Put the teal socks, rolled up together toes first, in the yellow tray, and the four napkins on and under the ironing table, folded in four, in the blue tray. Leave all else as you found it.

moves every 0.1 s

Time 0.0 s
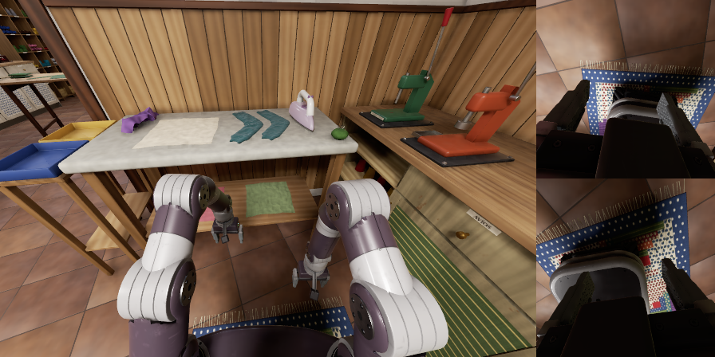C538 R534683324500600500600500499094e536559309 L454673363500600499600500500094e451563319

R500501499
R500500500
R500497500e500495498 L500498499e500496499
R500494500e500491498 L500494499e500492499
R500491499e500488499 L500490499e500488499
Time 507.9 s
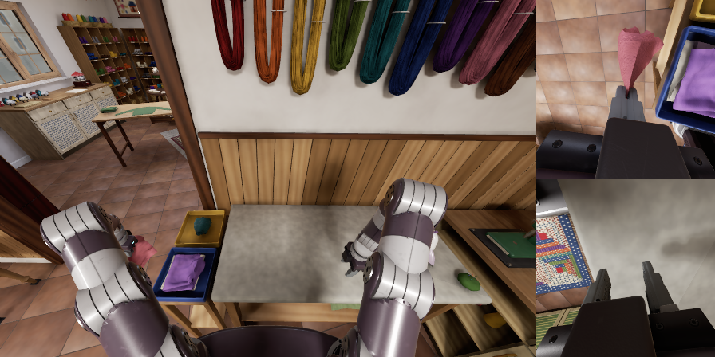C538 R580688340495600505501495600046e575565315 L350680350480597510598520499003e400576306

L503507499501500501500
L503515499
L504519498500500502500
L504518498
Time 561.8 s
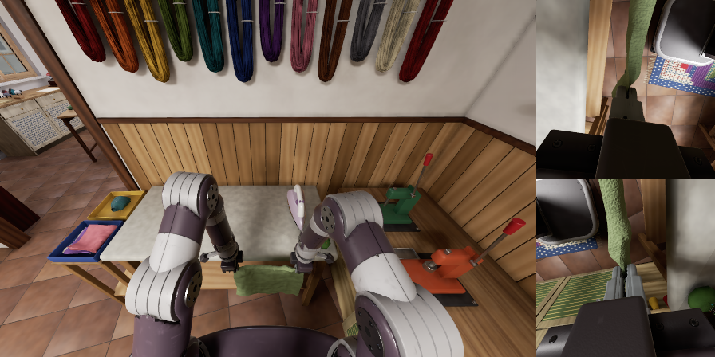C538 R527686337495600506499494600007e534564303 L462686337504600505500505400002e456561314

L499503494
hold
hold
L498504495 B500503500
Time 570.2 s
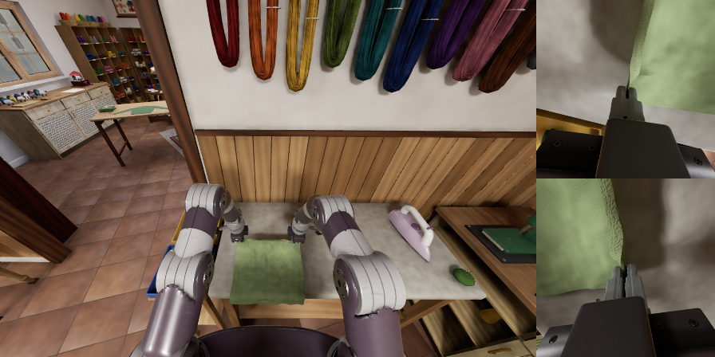C538 R530697378495599514500486599007e539585324 L464698378505599514500514401002e459580330

R501508527504500500500 L501508527504500500500
R501509527505500500500 L501508528504500500500
R501508527505500500500 L501508528505500500500
R501506527505500501500 L501506527505500500500
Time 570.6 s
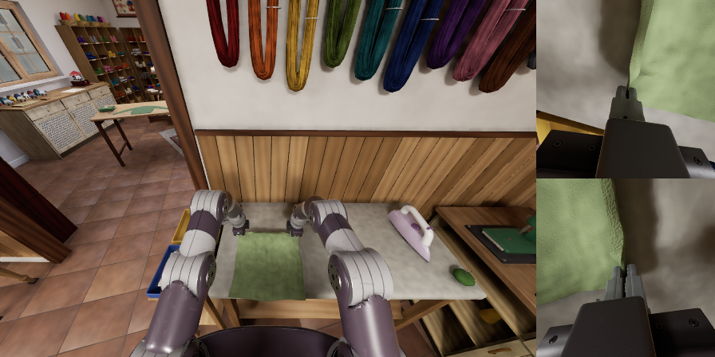C538 R530701390495598519500481598007e539593328 L464702390505598519500519402002e459589333

R501506527505500501500 L501505527505500500500
R501505527505500500500 L501504527506500500500
R501504527505500500500 L501504527506500500500
R501504527506500500500 L501504527505499501500
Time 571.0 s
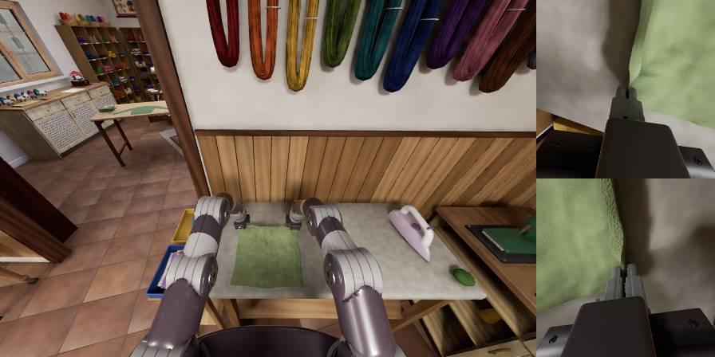C538 R530703403495597525500475597007e539603331 L464704403506596526500526403002e458598335

R501504524505500500500 L501504525505499501500
R501502514504500500500 L501502514504500500500
R501500503 L501500503
hold
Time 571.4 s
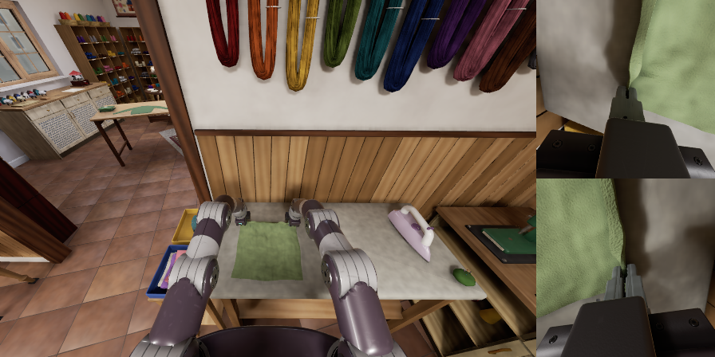C538 R530704409495595529500471596007e539609333 L464705409505595530500530404002e458604336

hold
hold
hold
R501492493 L501492493499500500500
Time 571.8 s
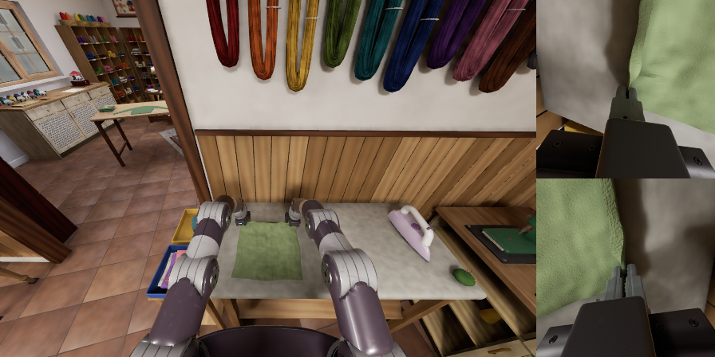C538 R530704409495595530500470596007e539609333 L464705409505595530500530404002e458604336

R501484489499500500500 L501483489
R501480487498500501500 L501479487498500501500
R501481486 L501480487
R501481487498500500500 L501481488498500500500
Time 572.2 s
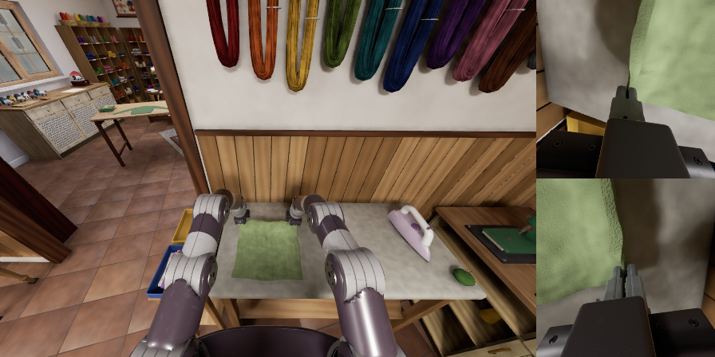C538 R530696404494596528500472596007e539599331 L464696404505596527500528404002e458595335

R501482488498499500500 L502482487498500500500
R501484485498499500500 L501483484498500500500
R501485481498500500500 L501485481498500500500
R501486478497500500500 L501486479497500500500
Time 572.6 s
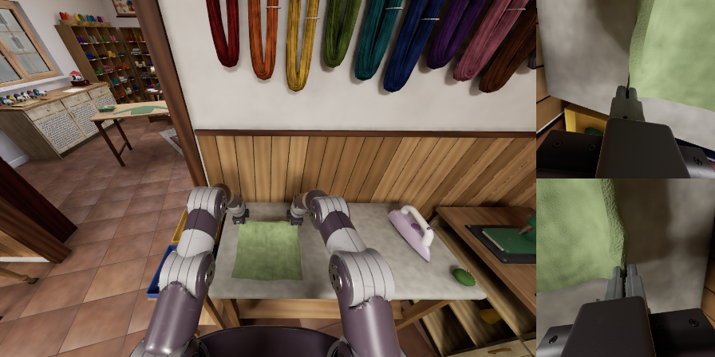C538 R530689398495597525500475597007e539590328 L464690398505597525500525403002e458585332

R501486478497500500500 L501486479497500501500
R501486479497500500500 L501486479497500501500
R501487479497500500500 L501487479497500500500
R501491478497500500500 L501491478497500500500
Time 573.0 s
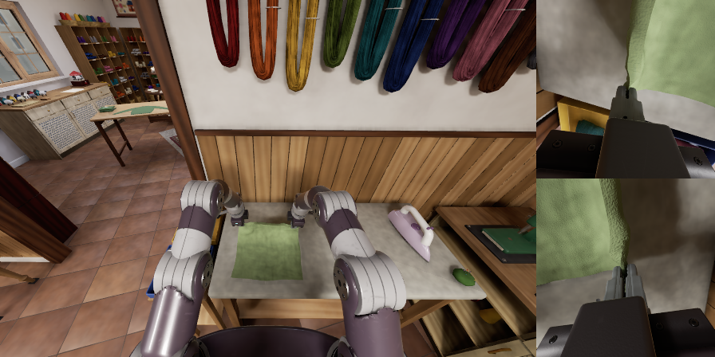C538 R530684390495597522500478598007e539581324 L464684390505598521500521402002e458576328

R501495477497500500500 L500495477497500500500
R501497477496500501500 L501497477497500500500
R501497477496500501500 L501497478496500500500
R502497477497500500500 L501497478496500500500
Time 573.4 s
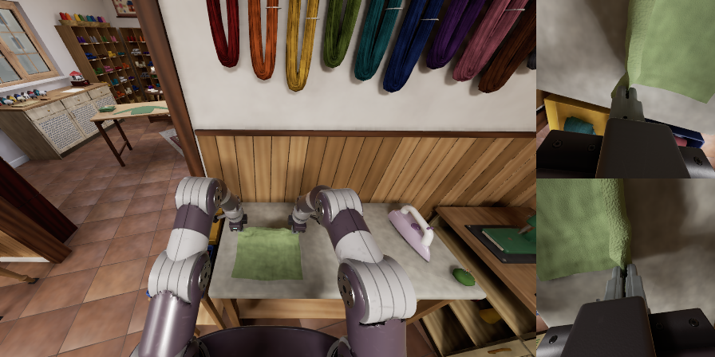C538 R529682380494598516500484599007e539576320 L464682380505599516500516401002e458571325

R502498477497500500500 L501498477497500500500
R501502476497500500500 L501502476497500501500
R501506475496500500500 L501506476497500501500
R501508475496500500500 L501508476497500500500
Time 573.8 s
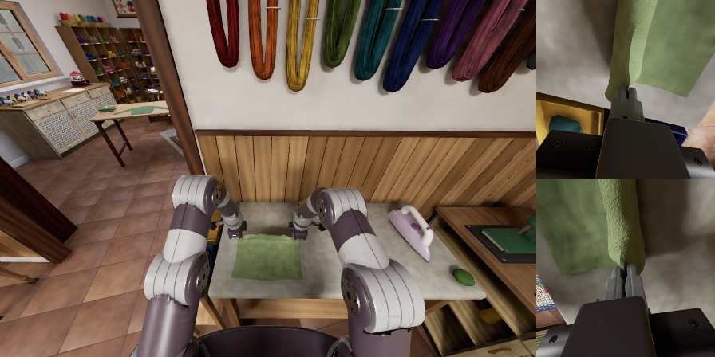C538 R529683370495599512500488599007e539573317 L464684370505599512500512401002e459568323

R501509475497500500500 L501508475496500500500
R501509474497499500500 L501509475496500500500
R501509475497499500500 L501509475497500500500
R501512477497500500500 L501511478498500500500
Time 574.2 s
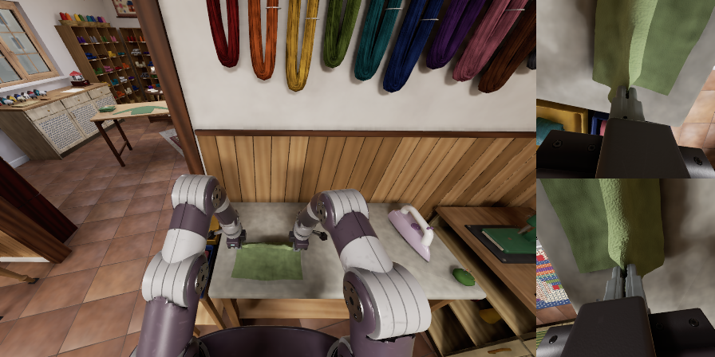C538 R529687360495600508499492600007e539572315 L464687360505600507500507400002e459567322

R501515479497500500500 L501515480497500500500
R501516481497500501500 L501517481497500501500
R501516481497500501500 L501516481498500501500
R502516480498500500500 L501516481498500500500
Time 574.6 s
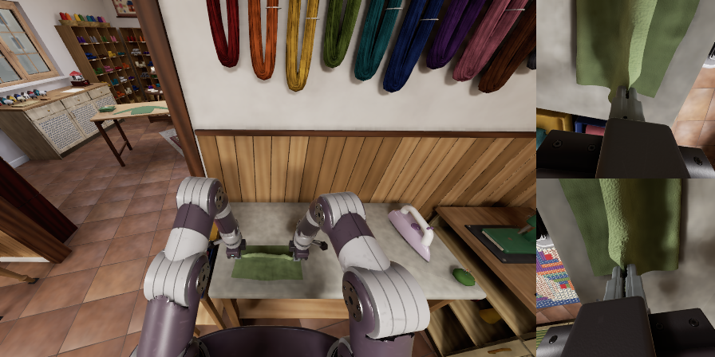C538 R529694352494600503499497600007e538575315 L463694352505600504500504400002e460570324

R502516481498500500500 L500515482498500500500
R501515485498500500500 L500514485498500500500
R501513489 L501513489498500500500
R501512491499500500500 L501512491498500500500
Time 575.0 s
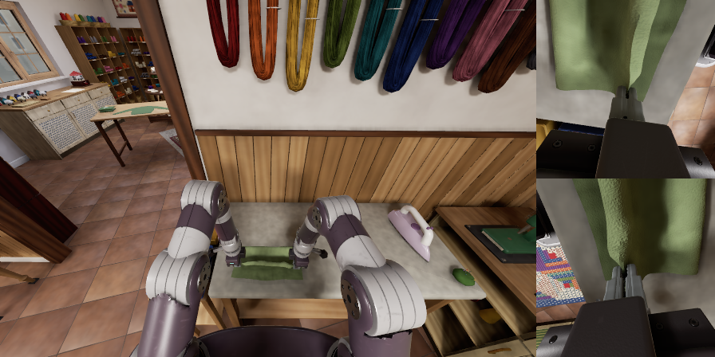C538 R529700347495600501499499600007e537578317 L463701347505600500500500400002e460574326

R501512491498500500500 L501512492
R501512491 L501512491499500500500
R501511491499500501500 L501511491498500500500
R501507493 L501507494
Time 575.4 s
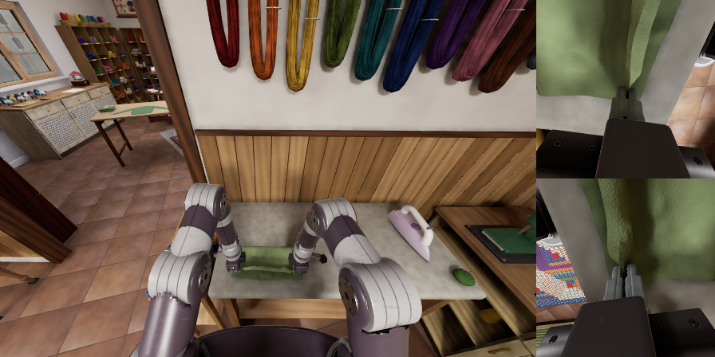C538 R529705344494600498500501600007e537582318 L463705344505600498500498400002e460579328

R502503497
R502501499500500500500
L501500498
hold
hold
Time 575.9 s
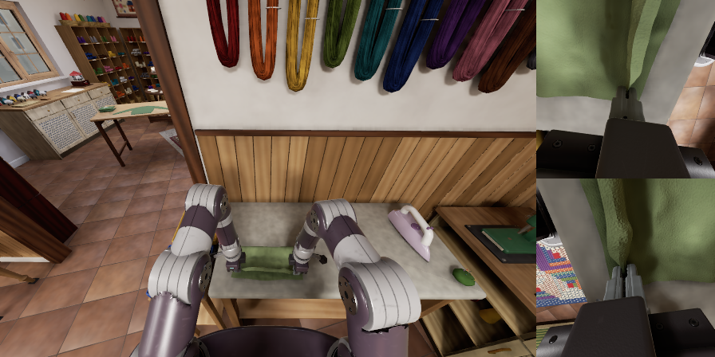C538 R529705344494600498500502600007e537583318 L463706344505600498500498400002e460579328

hold
R502500498
hold
R502500498
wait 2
R501504496 L501505498501500500490
R501508495500500500515 L501510497501500501520
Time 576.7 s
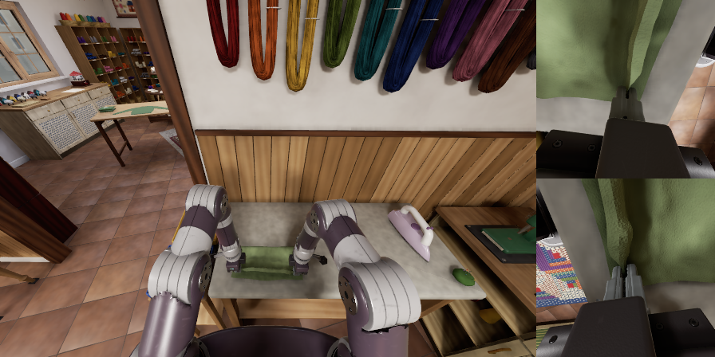C538 R529706343494600498500502600007e537583318 L463707344505600498500498400004e460580328

R501507492499500500500 L501508493499500501500
R501504489498500500531 L501504489498500500527
R501502486498500500500 L501502485498500500500
R501501486498500500500 L501501485498500500500
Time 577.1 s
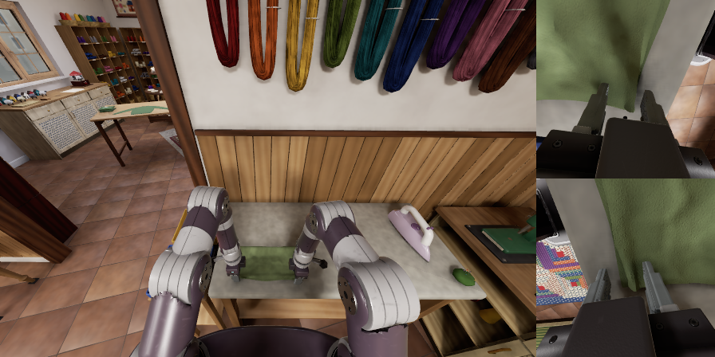C538 R529708339495600496500504600046e537584318 L463709340504600496500496400046e461582329

R501501490 L501501488
R501501495
hold
hold
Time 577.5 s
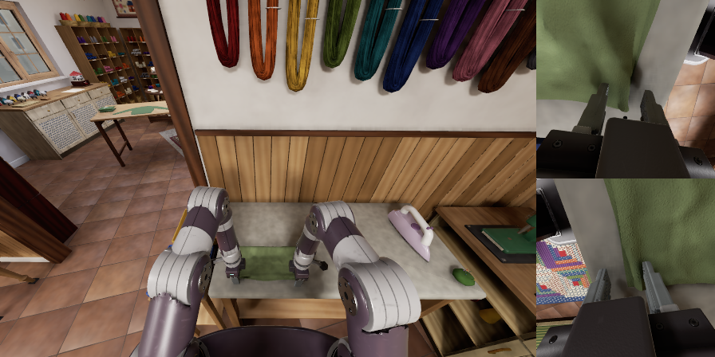C538 R529708337495600495500505600046e536584318 L463709339505600495500495400046e461582328

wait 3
R501500498
hold
L501500498
hold
hold
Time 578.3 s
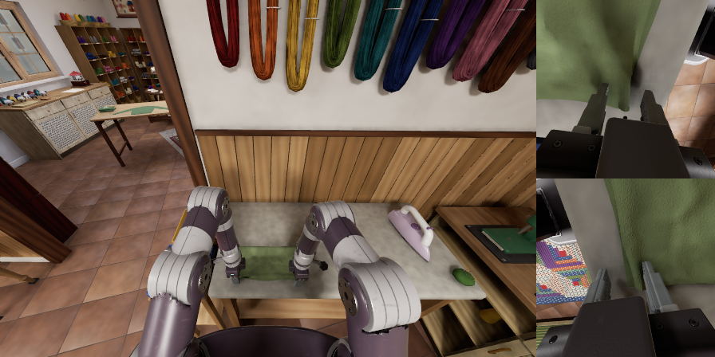C538 R529708337495600495500505600046e536584318 L463708339505600495500495400046e461582328

hold
R501499496499500500500 L502500494499500500500
R501498495498500500500 L502498490498500499500
R501497494498500501500 L502497488498500499500
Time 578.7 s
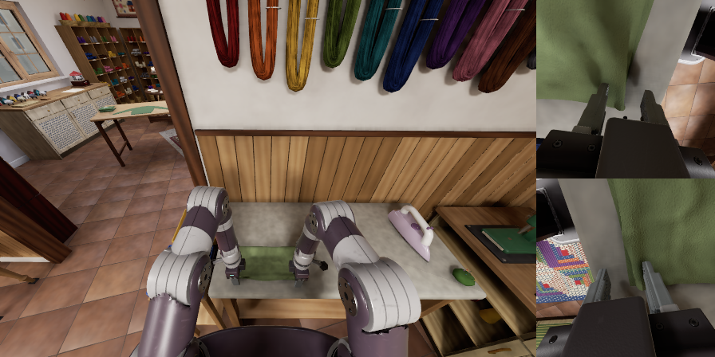C538 R529707336495600493500507600046e536584318 L463708337505600493500493400046e461581328

R501497494498500501500 L501498488498499499500
R501501494 L501502488
R501505494 L501505490
R501507493 L502507491
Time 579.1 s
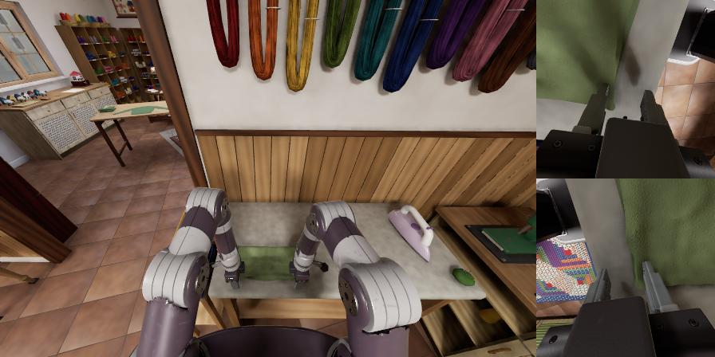C538 R529708335495599492500508600046e537584318 L463709333506599491501491400046e460581327

R501506493 L502507491
R501504494 L501505492
R501501495 L501501494
R501494497499501500500 L501495496499500501500
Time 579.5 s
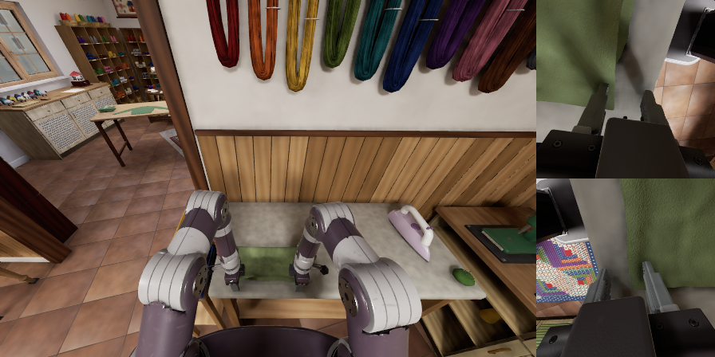C538 R529709333495599491500509600046e536585317 L463709332506599491501491400046e460583326

R501488499 L501489498
R502486501499500500500 L501487500499500500500
R503486501 L501487501499499499500
R510489502 L501491504499492500500
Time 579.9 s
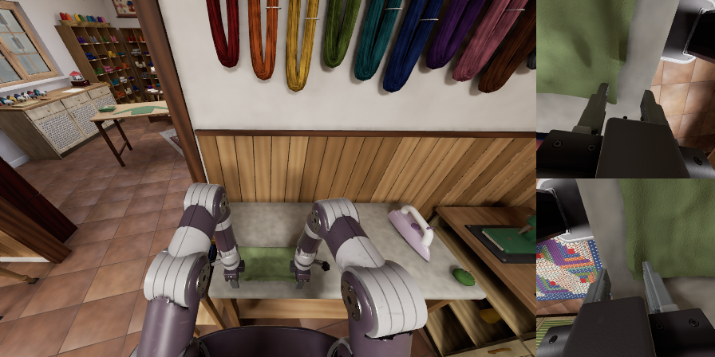C538 R530703334495599490500510600046e537580316 L463704333506599490503490401046e460577327

R518492504 L500496507500485501500
R522494506501500500500 L500499508500482501500
R522494506 L500499510500482501500
R522493506501500500500 L500500510500482502500
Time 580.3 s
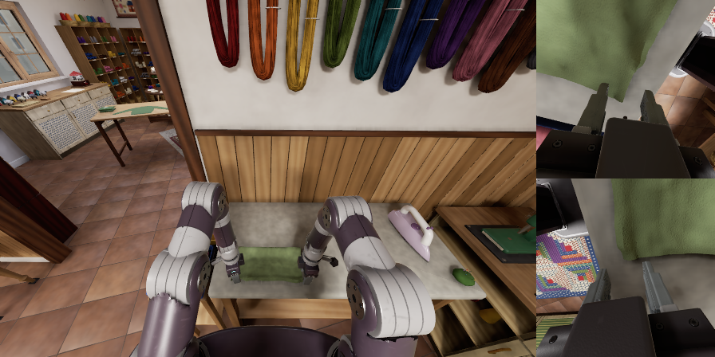C538 R537700336495599491500509600046e543577316 L463703337506599491525490404046e459576327

R522493506501500500500 L499500509500482502500
R522493506502500500500 L500499508500481501500
R522494506 L500499508500481501500
R522494506501500500500 L499498510500481501500
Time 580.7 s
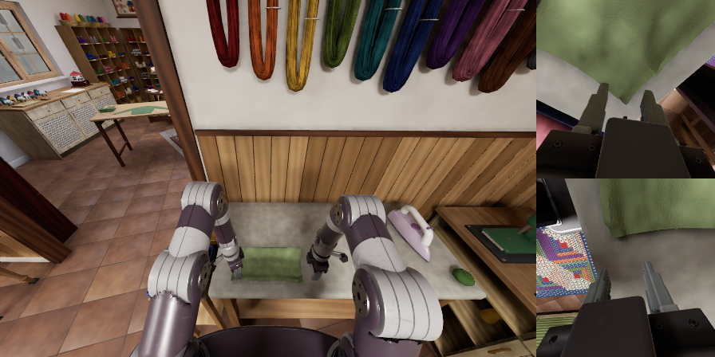C538 R548696340494600493500507600046e549575315 L462702342506600492554490416046e459577328

R522494506501500500500 L499498510500482502500
R522494506502500500500 L500499509500482502500
R522493506 L500499509500481501500
R522493506501500500500 L500499509500481501500
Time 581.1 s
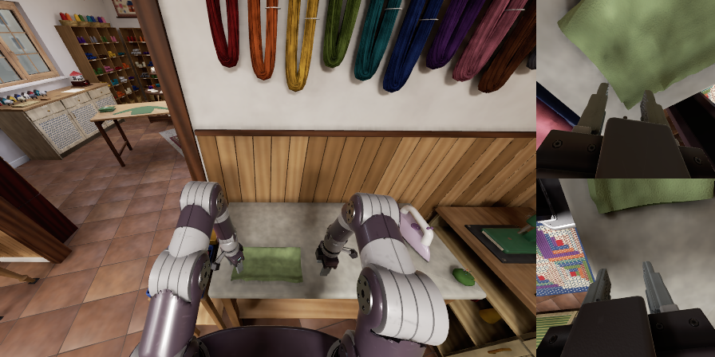C538 R557693343494600495500505600046e555574314 L461702347506600494575491435046e458577328

R521494506501500500500 L500499509500482501500
R521494506502500500500 L499499509500482502500
R522494506 L499498510500482502500
R523493506 L500498509500482501500
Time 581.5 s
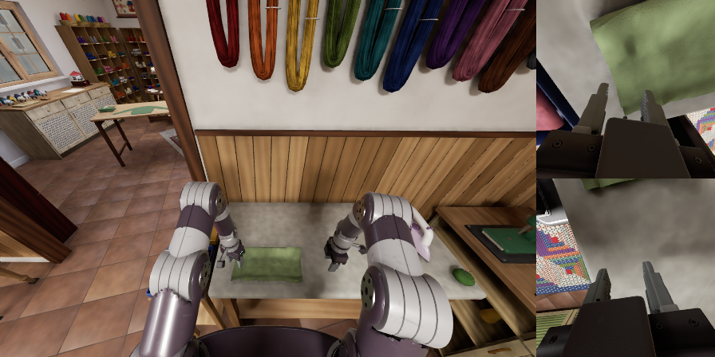C538 R566690346494600497500503600046e561573313 L460701351505600495590493457046e457577328

R522494506501500500500 L500499509500481501500
R522494506502500500500 L499499510500481502500
R522493506 L499499509499482502500
R522493506501500499500 L500498509500482501500
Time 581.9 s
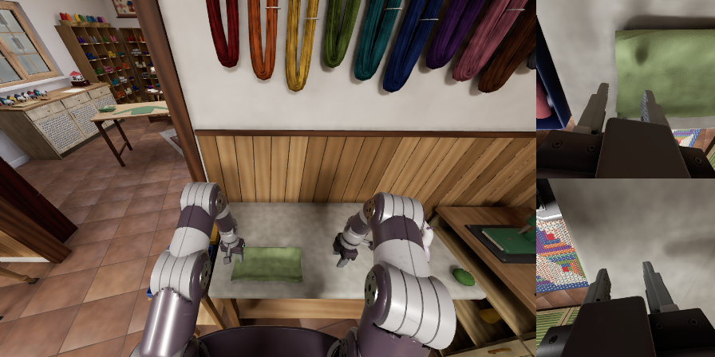C538 R575687349494600499500501600046e566572312 L460701356504600495599495484046e457578329

R520494506502500499500 L500500508500483501500
R513497503501500500500 L500506505500489501500
L500512501
L501514499
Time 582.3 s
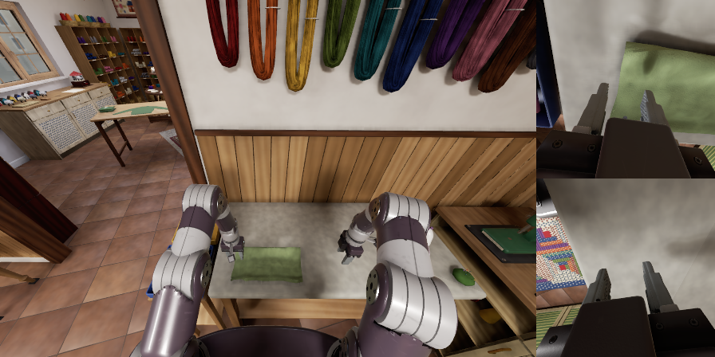C538 R579686351494600500500500600046e568572311 L459704358504600496600496497046e456581330

L501513498
L501508498
L501503499
hold
hold
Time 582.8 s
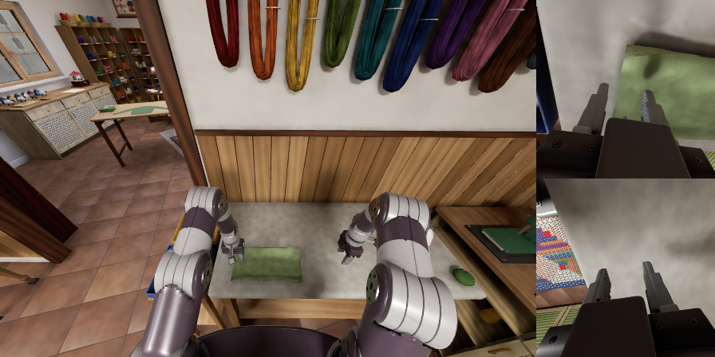C538 R579686351495600500500500600046e568572311 L459707358504600496600496497046e457584332

L501500498
L501502497
L501504496
L501505496
L501505496500501501500
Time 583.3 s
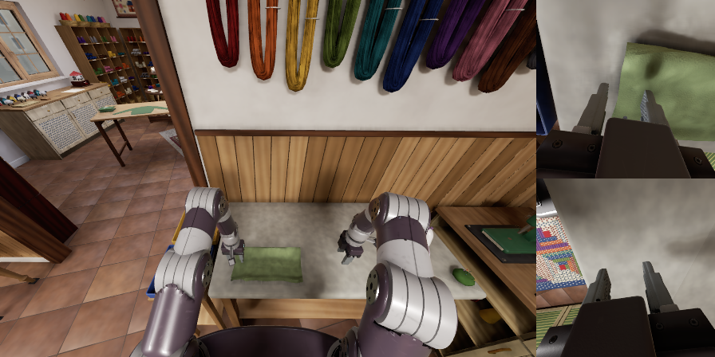C538 R579686351495600500500500600046e568572311 L459709357504600496600496497046e457585332

L501505497
L501505499
L501506499
L501506499
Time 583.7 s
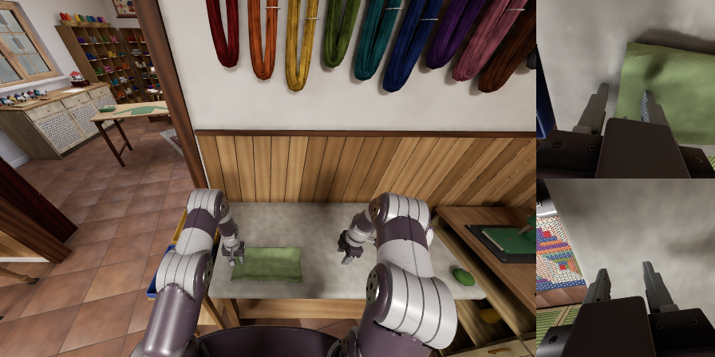C538 R579686351495600500500500600046e568572311 L459711357503600496600497496046e457587333

L501500499
hold
hold
hold
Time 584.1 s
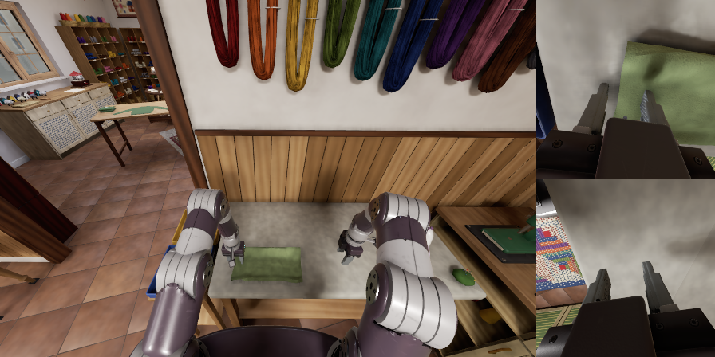C538 R579686351495600500500500600046e568572311 L459711357503600496600497496046e457587332

hold
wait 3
L501501498
L501502498
L501502498500500499497
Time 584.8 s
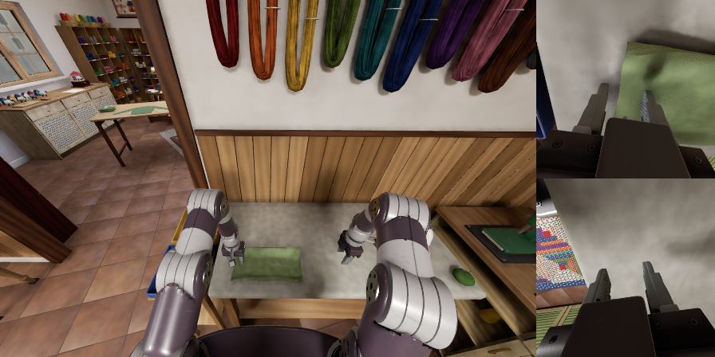C538 R579686351495600500500500600046e568572312 L459711357503600496600497496046e457587333

L502502498
L504502498499500499494
L506502498499500499493
L507502498500500499494
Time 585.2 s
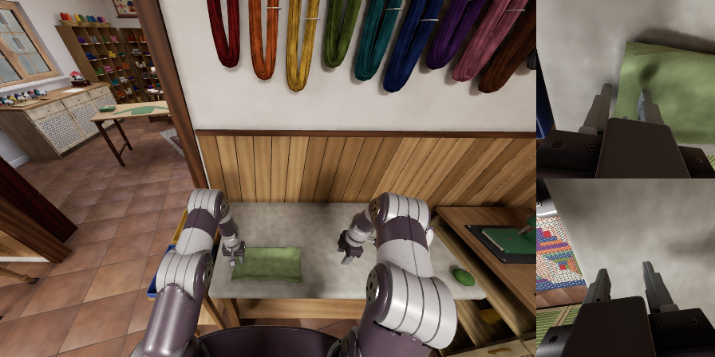C538 R579686351495600500500500600046e569572312 L460711357504600496600496497036e458587333

L507502499500500499493
L506502499
L506501499500500498494
L506501499
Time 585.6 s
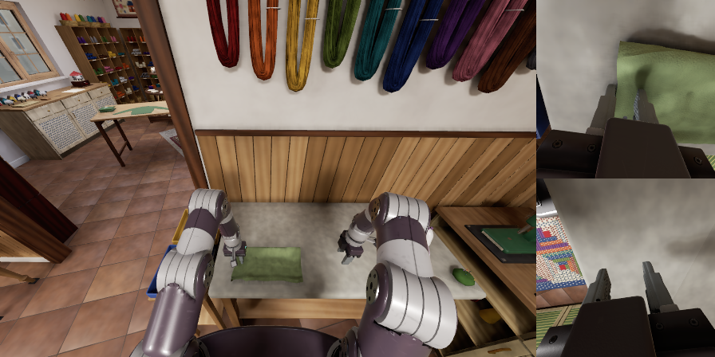C538 R579686351495600500500500600046e568572312 L462711357505600496600495497027e458587333

L506501498500500497494
L506501498
L505501499499501497494
L505502499499501497500
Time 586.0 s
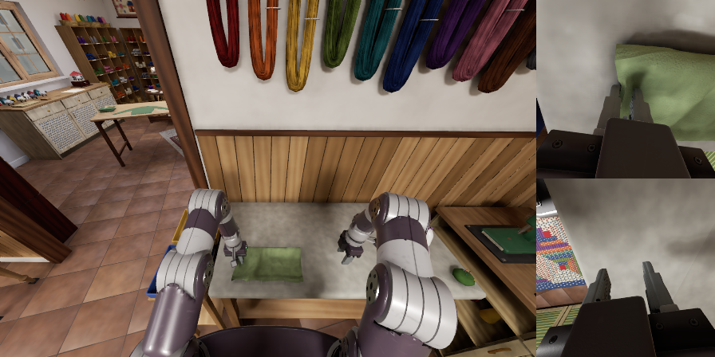C538 R579686351495600500500500600046e568572312 L463710357508600495600491497017e458587333

L505501499500500497494
L505501499500500497500
L504502499500500496496
L503502499
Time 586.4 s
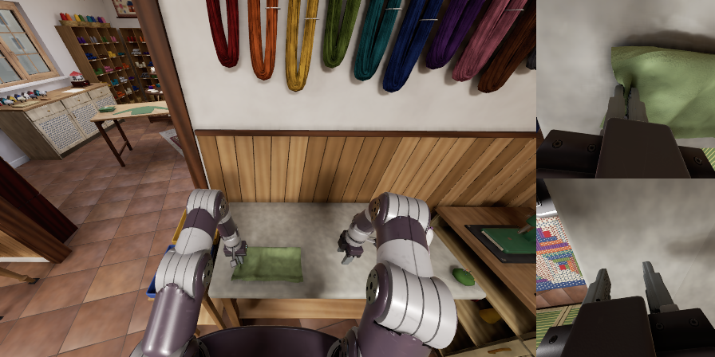C538 R579686351495600500500500600046e568572312 L464710357513599496599487497008e457587333

L503501498500500498497
hold
hold
hold
hold
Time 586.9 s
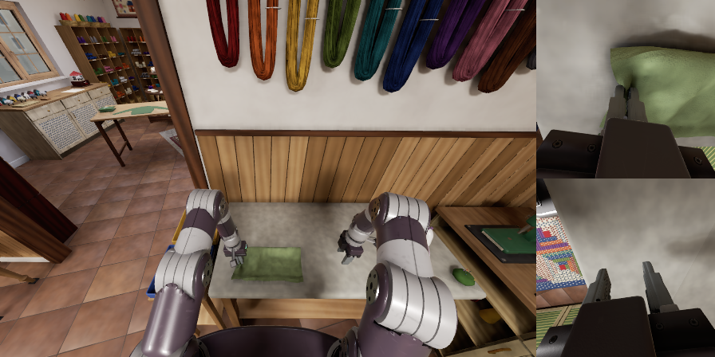C538 R579686351495600500500500600046e568572312 L465710357514599496599486497007e457587333

L503493498500500501500
L506485498
L507481499501501501500
L507480498501501502500
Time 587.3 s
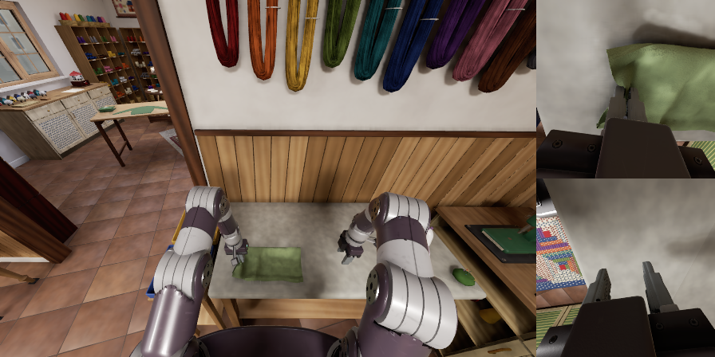C538 R579686351495600500500500600046e568572311 L466705356512599496599488496007e458583331

L509481498501500503500
L513481499501499503500
L516481499501500503500
L515482498500500503500
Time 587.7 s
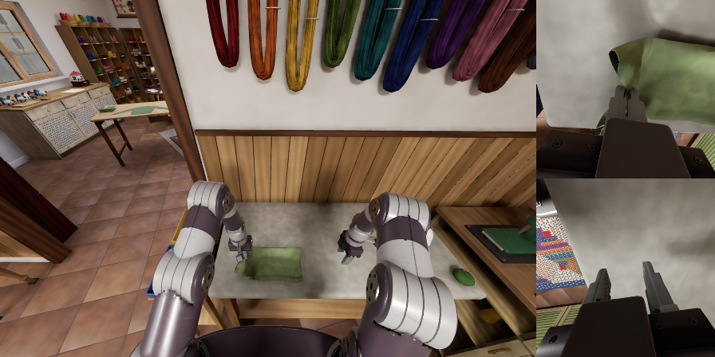C538 R579686351495600500500500600046e568572311 L471697356508600498600492496007e463575327

L509489499500500502500
hold
L501500499
hold
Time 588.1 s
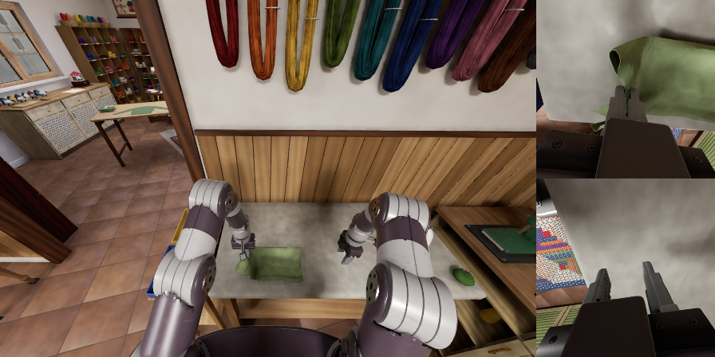C538 R579686351495600500500500600046e568572311 L473694356506600498600494496007e465573325

hold
hold
hold
hold
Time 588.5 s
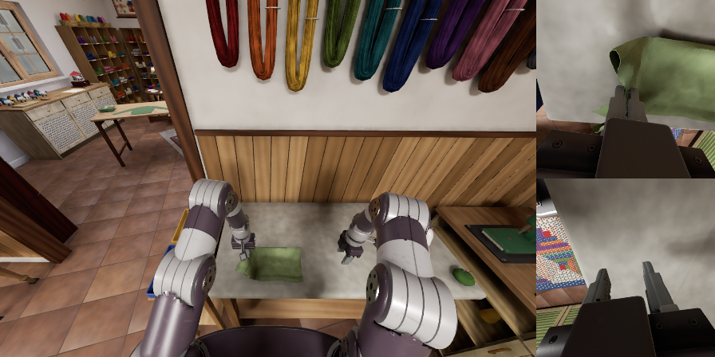C538 R579686351495600500500500600046e568572311 L473694356506600498600494496007e465573325

hold
hold
L510492498501500503500
L518484498502500506500
L522481498502500507500
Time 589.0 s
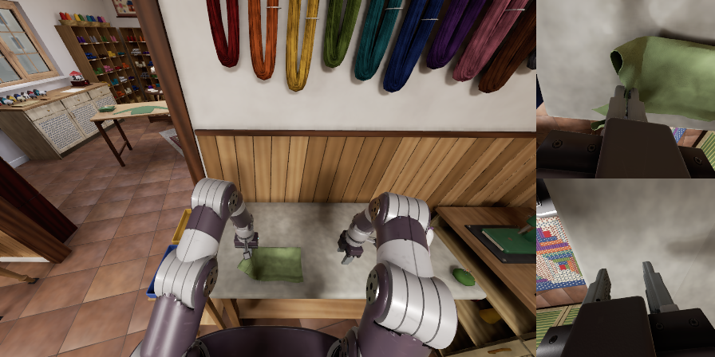C538 R579686351495600500500500600046e568572311 L476691356502600499600498496007e469571323

L523482498501499506500
L524487498501499505500
L524491499502500505500
L524494499502500505497
